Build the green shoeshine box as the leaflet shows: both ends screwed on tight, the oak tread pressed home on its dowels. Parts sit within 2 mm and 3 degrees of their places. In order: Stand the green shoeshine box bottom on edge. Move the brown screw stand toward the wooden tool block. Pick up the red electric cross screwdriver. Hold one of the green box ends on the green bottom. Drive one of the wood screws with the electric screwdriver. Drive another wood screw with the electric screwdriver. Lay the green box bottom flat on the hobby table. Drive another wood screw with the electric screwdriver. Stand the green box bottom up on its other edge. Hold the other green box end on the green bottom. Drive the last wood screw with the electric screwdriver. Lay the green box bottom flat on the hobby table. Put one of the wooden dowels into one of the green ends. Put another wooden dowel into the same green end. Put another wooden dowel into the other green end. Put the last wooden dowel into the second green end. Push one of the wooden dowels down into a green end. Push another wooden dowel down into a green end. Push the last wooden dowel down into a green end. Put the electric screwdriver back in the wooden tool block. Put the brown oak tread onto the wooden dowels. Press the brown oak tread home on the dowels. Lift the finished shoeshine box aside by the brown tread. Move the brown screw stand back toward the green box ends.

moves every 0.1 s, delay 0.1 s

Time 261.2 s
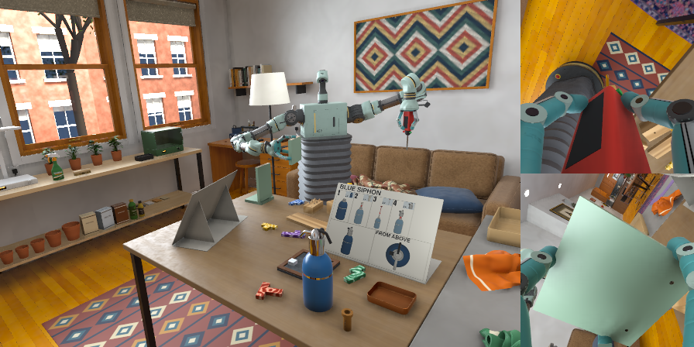C515 R534587692587499451502600500130t500438650i567536648m428538646e457591784 L694572711501600500530499405039t500524645i521481645m472493645e729530766

R505502490 B472480471
R503501492500500500500 B479486478
B487491486
hold
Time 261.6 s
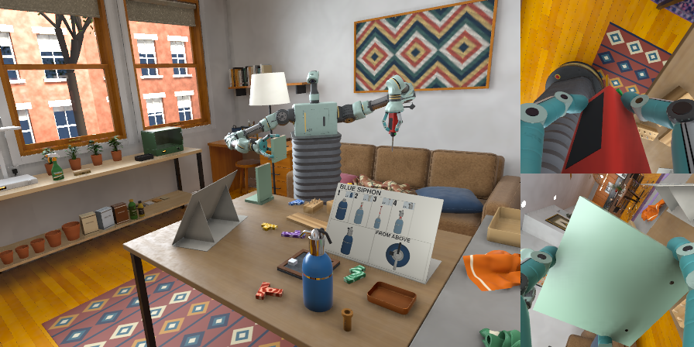C515 R516588710582499443501600501130t500438650i567536648m428538646e446591809 L677573713500600500522500402039t500524645i521481645m472493645e714531766

hold
Rt499536496i423472487m577470491
hold
hold
